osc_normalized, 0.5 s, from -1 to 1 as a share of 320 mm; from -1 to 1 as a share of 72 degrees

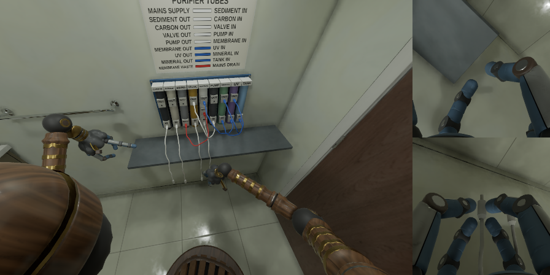R 642 134 650, 27 35 -90, -9 94 34, 28, tips 0 -24 178, 22 0 178, 0 23 178, -23 0 178. L 470 671 978, 33 -13 -94, -91 -32 -27, 24, tips 0 22 179, 146 0 158, 0 -22 179, -146 0 157. Base. Head 15 44. Camera 114 25 1586, 69 19 -70, 26 -97 0

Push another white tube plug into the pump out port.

[0.002, 0.002, -0.001, -0.040, 0.035, 0.007, 0.87, 0.000, 0.027, 0.000, -0.023, 0.000, 0.000, 0.000, -0.024, 0.000, 0.024, 0.000, 0.000, 0.000, 0.000, 0.000, 0.000, 0.000, 0.000, 0.75, 0.000, 0.000, 0.000, 0.000, 0.000, 0.000, 0.000, 0.000, 0.000, 0.000, 0.000, 0.000, 0.000, 0.000, 0.000, 0.000, 0.000]
